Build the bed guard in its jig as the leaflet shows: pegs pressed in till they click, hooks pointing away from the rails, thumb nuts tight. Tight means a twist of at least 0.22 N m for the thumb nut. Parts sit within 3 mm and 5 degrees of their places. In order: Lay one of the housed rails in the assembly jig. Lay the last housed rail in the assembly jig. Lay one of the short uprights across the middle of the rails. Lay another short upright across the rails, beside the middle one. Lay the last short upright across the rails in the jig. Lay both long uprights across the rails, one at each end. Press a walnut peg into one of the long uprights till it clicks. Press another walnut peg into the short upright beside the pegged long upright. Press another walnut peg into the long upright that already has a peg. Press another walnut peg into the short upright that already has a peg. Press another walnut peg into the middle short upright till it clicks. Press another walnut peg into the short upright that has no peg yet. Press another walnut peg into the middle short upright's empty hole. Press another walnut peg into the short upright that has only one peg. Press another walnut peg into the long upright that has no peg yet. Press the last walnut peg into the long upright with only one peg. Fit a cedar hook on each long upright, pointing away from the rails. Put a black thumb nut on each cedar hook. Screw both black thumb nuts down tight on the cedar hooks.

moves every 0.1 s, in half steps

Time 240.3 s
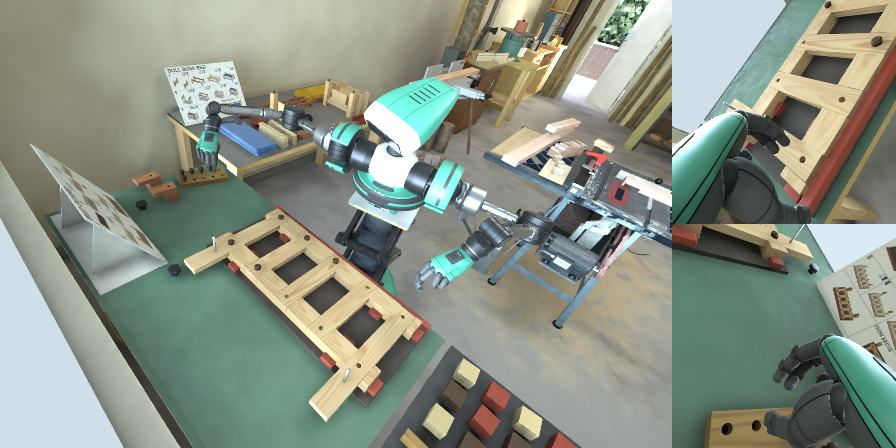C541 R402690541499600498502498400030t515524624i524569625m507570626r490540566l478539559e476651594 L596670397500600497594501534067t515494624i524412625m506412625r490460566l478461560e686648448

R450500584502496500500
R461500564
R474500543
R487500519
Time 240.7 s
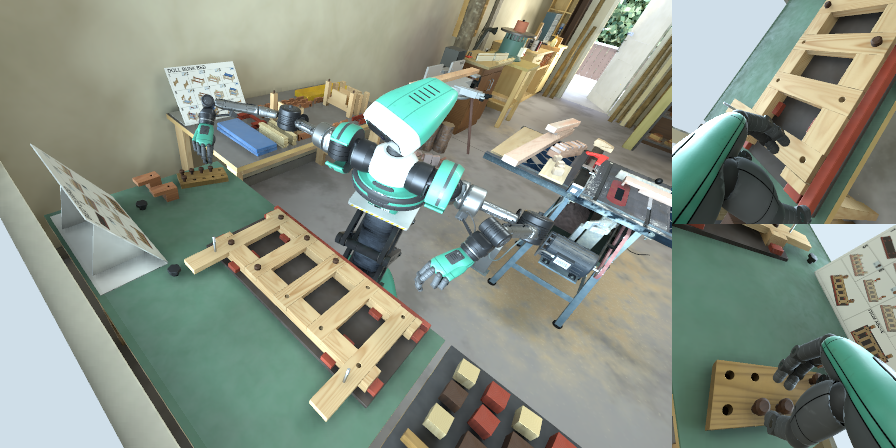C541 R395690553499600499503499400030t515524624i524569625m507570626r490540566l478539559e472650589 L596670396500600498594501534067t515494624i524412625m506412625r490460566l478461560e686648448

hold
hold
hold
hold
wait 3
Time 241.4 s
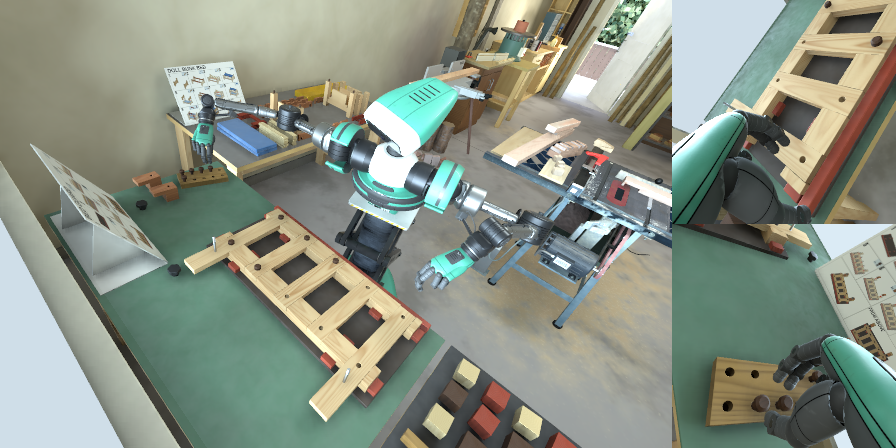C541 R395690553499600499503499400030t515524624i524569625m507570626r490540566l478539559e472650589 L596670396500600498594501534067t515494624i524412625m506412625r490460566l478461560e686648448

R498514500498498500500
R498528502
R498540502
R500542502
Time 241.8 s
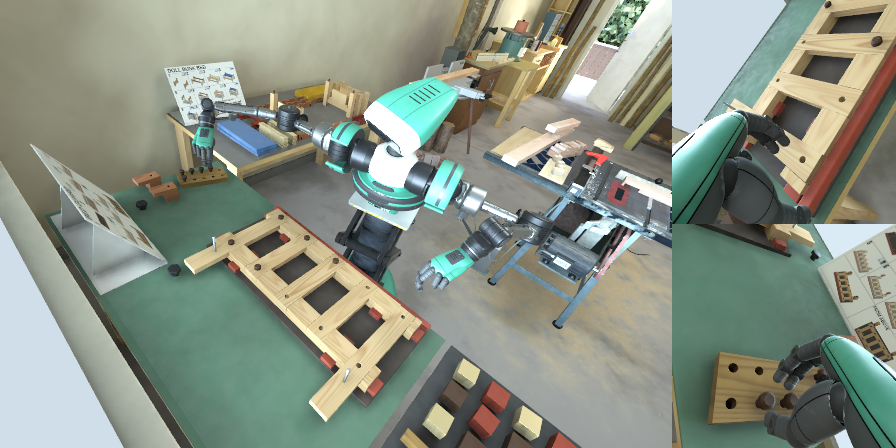C541 R394695553499600498504498400030t515524624i524569625m507570626r490540566l478539559e471651589 L596670396500600498594501534067t515494624i524412625m506412625r490460566l478461560e686648448

R500536500
R502524500
R502512500
hold
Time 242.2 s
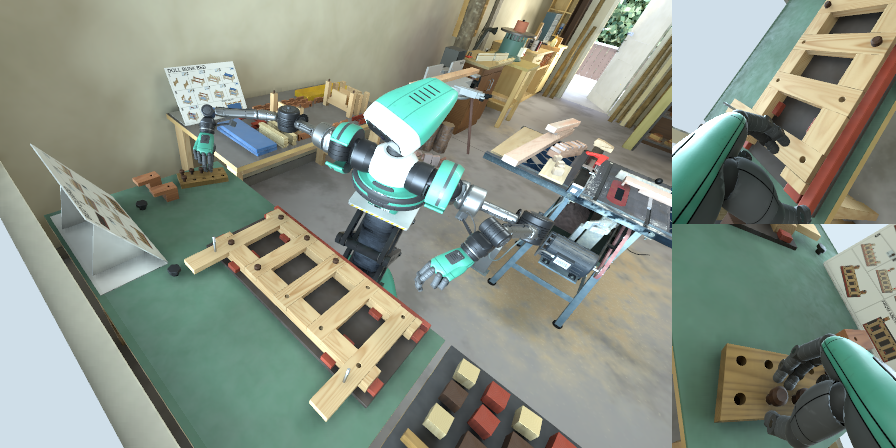C541 R394701553499600498504498400030t515524624i524569625m507570626r490540566l478539559e472651589 L596670396500600498594501534067t515494624i524412625m506412625r490460566l478461560e686648448

hold
Rt500502500i500498500m500497500
Rt500508500i500492500m500491500
Rt500512500i500489500m500488500
Rt500502500i499500500m500498499l501500500
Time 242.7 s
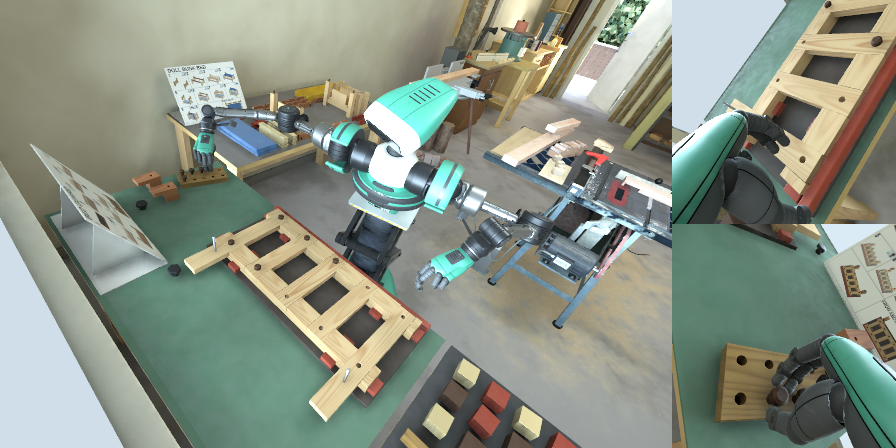C541 R394701553499600498504498400017t515530624i524563625m507562626r490540566l478539559e472651589 L596670396500600498594501534067t515494624i524412625m506412625r490460566l478461560e686648448

R500500500t500506498i499498499m500497498r500500499l501500499
Rt501511496i499496498m499496497r500500497l501500497
Rt501513496i499493498m499494498
Rm499494498r500500497l501500497
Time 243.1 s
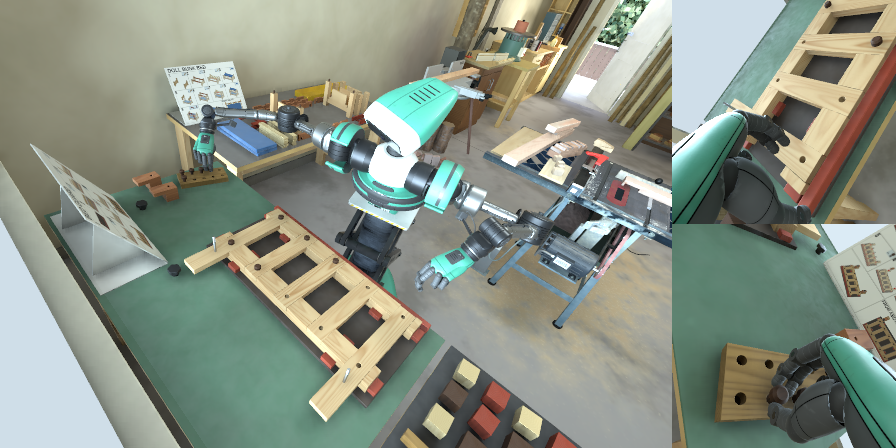C541 R394701553499600498504498400013t515533623i524563625m506560624r490540564l479539557e472651589 L596670396500600498594501534067t515494624i524412625m506412625r490460566l478461560e686648448

Ri499493498r500500497l501501498
Rl501501498
Rr500500497l500500498
Rt501511497i499493498l500500498
Rr500501497l500500498
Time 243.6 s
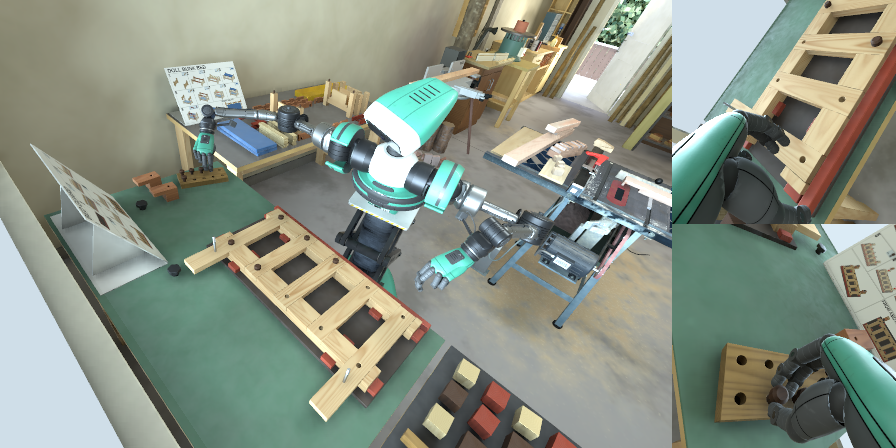C541 R394701553499600498504498400013t515533623i524563625m506560624r490540560l479540554e472651589 L596670396500600498594501534067t515494624i524412625m506412625r490460566l478461560e686648448

R500498500 L502500498
R500492500r500501498l500501498 L514500493500494500500
R500484500 L531500483500488500500
R502470494r500501498 L557498470500480500500
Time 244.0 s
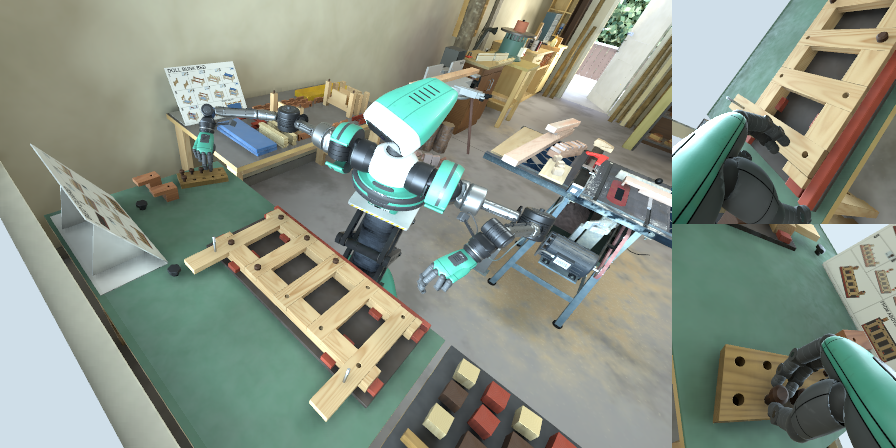C541 R394700553499600498504498400013t515534624i524563625m506560624r490541558l479541552e472651589 L598670395500600498593501536067t515494624i524412625m506412625r490460566l478461560e687645450

R509460486 L578498457500474500500
R520460461500502500500 L592498448500468500500
R533468439500506500500i498492498r499502499l500501500e517504521 L596500444500466500500
R542478416500506500500e521508521 L596500444500466500500
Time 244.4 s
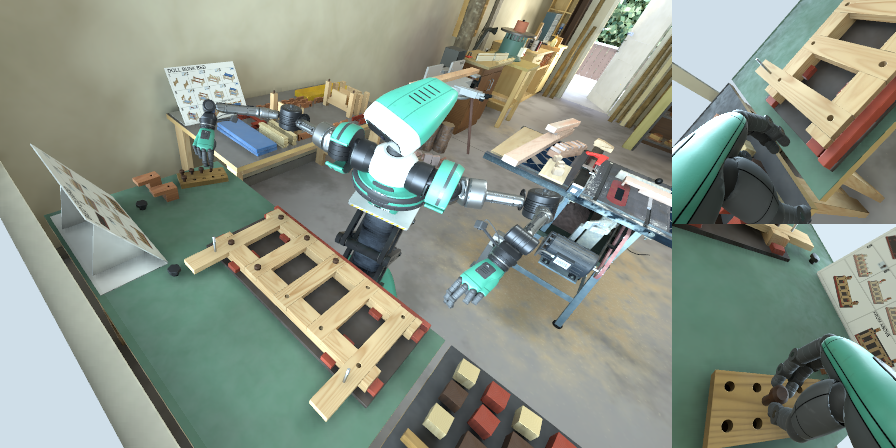C541 R397693548499600499503499400013t515534624i524563625m506560624r490541556l478541551e474650591 L614670387500600498585501553067t515494624i524412625m506412625r490460566l478461560e691633461

R548486404500506500500 L590500450500470500500
R552492398500506500500 L568500461500476498500
R554492400500508500500 L545500474498484498500
R554492400498508500500 L522500489498492498500
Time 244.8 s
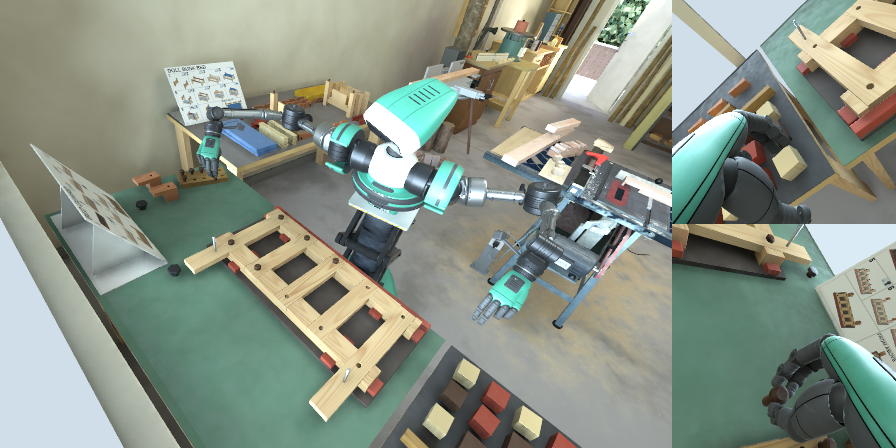C541 R408690526499600500498500400013t515533624i523563625m505559624r490543556l478542551e476651594 L631670377501600498572501569067t515494624i524412625m506412625r490460566l478461560e692630465

R554492400498506500500 L508498496
R556492400498506500500
R558492400500508500500
R560492402500508500500
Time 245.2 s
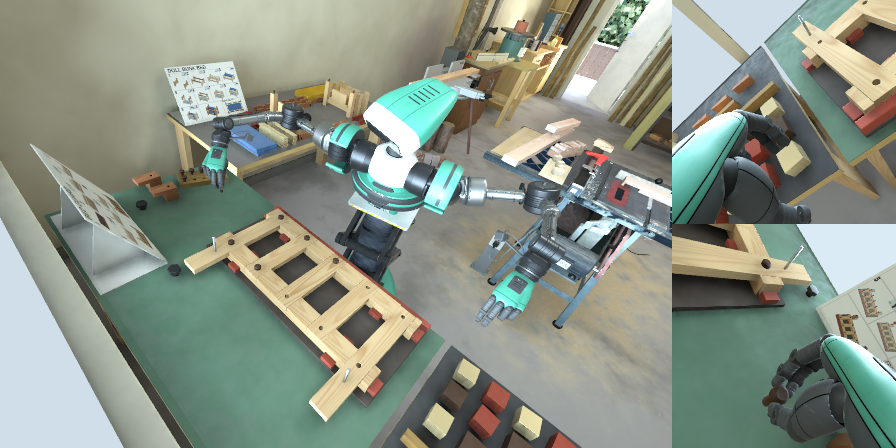C541 R418689508499600499493499400013t515533624i523563625m505559624r490543556l478542551e474649592 L632670376501600497571501570067t515494624i524412625m506412625r490460566l478461560e692630465

R560492404498506500500
R562492406498506500500t500511497m501496499
R566490407498508500500
R570490409500508500500
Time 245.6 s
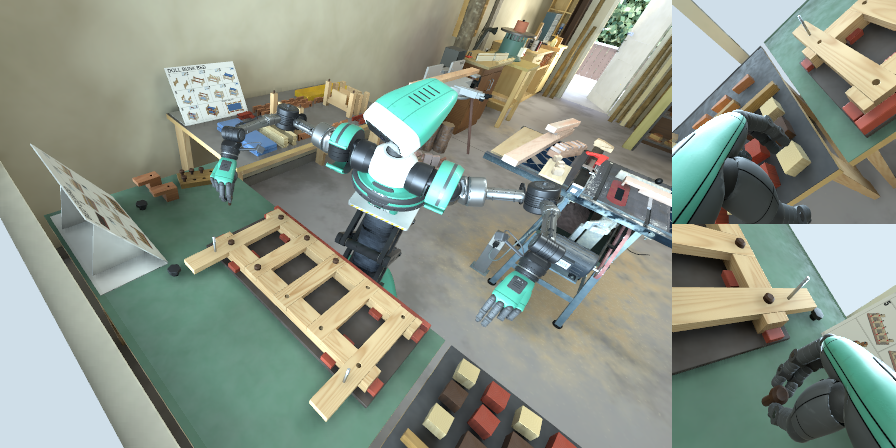C541 R433687486499600499488499401013t515533624i523563625m506560625r490543556l478542551e469648585 L632670377501600497571501570067t515494624i524412625m506412625r490460566l478461560e692630465

R570492411500508500500
R574492413500508500500
R576492415498508500500
R580494417498508500500
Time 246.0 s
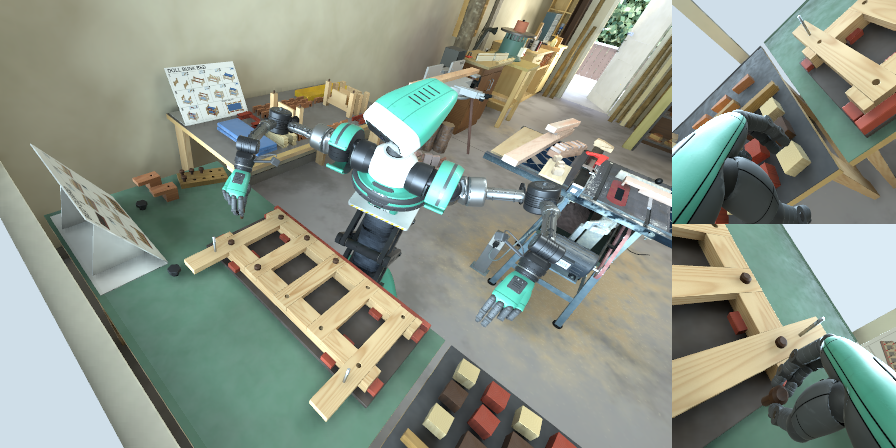C541 R447685468499600499482499402013t514533624i523562625m507560625r490543556l478542551e462649574 L632670376502600497571501570067t515494624i524412625m506412625r490460566l478461560e692630465

R581496419498508500500e469504429
R585498423500508500500e473500423
R587496428500508500500e477496417
R591500432500508500500e482498413
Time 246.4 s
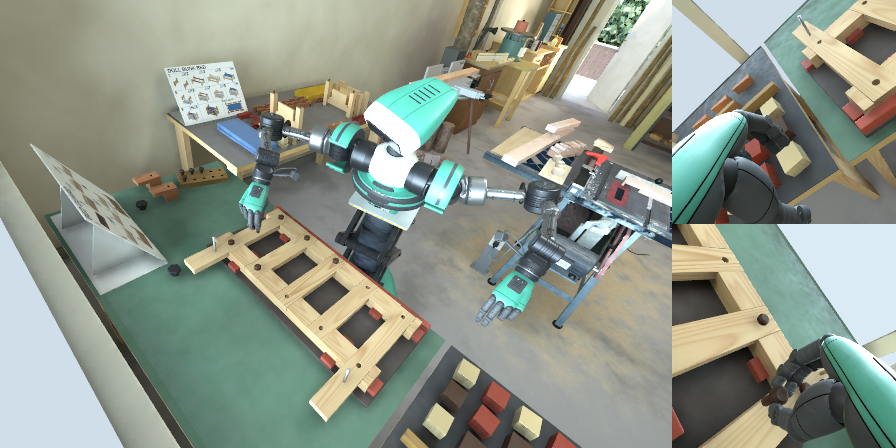C541 R462685454499600499477499403013t514533624i523562625m507560625r490543556l478542551e457649559 L632670376501600497571501570067t515494624i524412625m506412625r490460566l478461560e692630465

R595500434498508500500e488498405
R597500438498508500500e494498402
R598500442500508500500e498496402
R600500446500508500500
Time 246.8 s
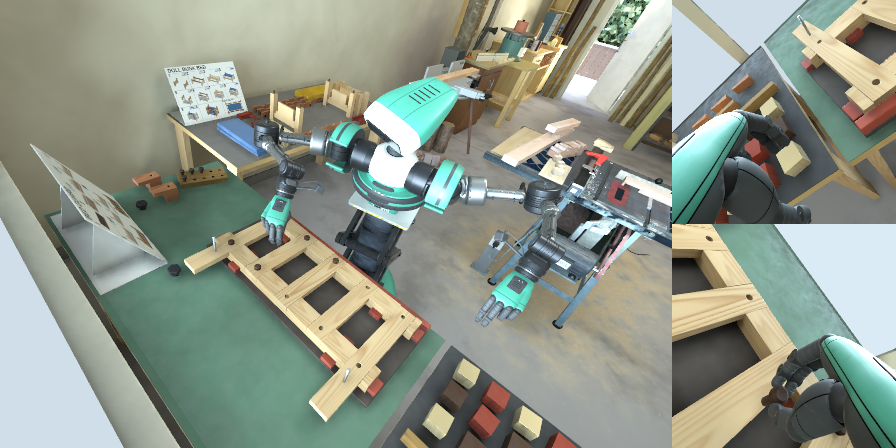C541 R484685439499600499471499404013t514533624i523562625m507560625r490543556l478542551e455649539 L632670376502600497571501570067t515494624i524412625m506412625r490460566l478461560e692630465

R602498448498508500500
R604498450498508500500
R606500454500508500500e532490393
R608500458500508500500e540486396
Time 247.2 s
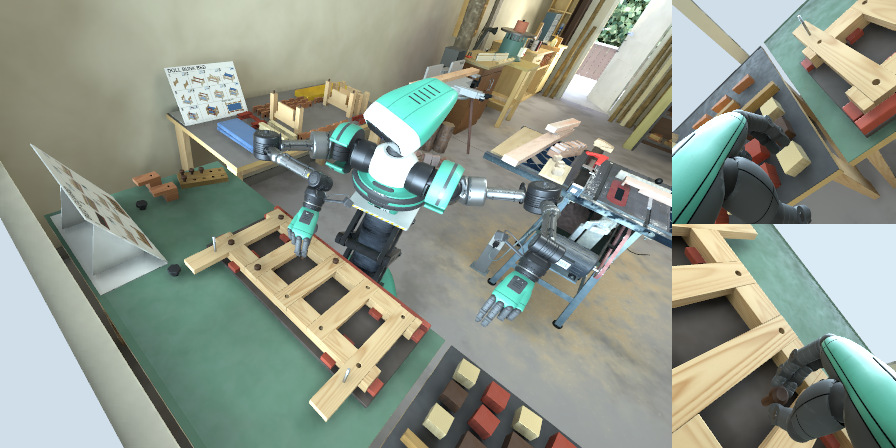C541 R506685428499600499465499406013t514533624i523562625m507560625r490543556l478542551e460648517 L632670376502600497571501570067t515494624i524412625m506412625r490460566l478461560e692630465

R608498462500508502500e550490396
R608500464500508500500e558492400
R610500465498508500500e566490407
R609500467498508500500t502511497e576488411
